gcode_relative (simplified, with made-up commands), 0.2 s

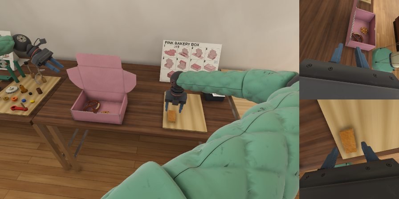R 779 -433 860, 0 0 -100, -5 -100 0, 66. L 880 236 1010, -2 -75 -66, -100 0 2, 35. Base. Camera 128 -333 1528, 73 4 -68, 9 -100 3

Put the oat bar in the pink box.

T1 G91 G1 X-1.7 Y-0.2 Z-12.8 A0.0 B0.0 C0.5 S66.0
T2 G91 G1 X-0.4 Y0.1 Z0.3
